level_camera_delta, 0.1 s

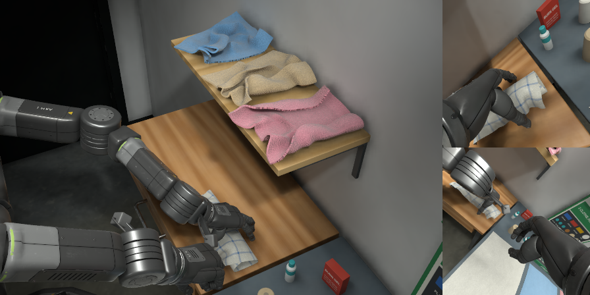R -50 803 496, 0 100 0, 80 0 60, 20, tips 15 29 124, 24 64 125, 6 65 125, -10 40 66, -21 39 60. L 13 973 711, 0 100 1, -89 1 -45, 96, tips 15 12 123, 24 -106 124, 6 -106 125, -10 -41 66, -21 -40 59. Base. Camera 1771, 0 68 73, 100 1 0

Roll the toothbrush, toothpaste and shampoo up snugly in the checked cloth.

R500500500t500501500i500500500m500500500r500499499l500500500 L500501500500503499500t500500500i500500500m500500500r500500499l500500500 B500500500
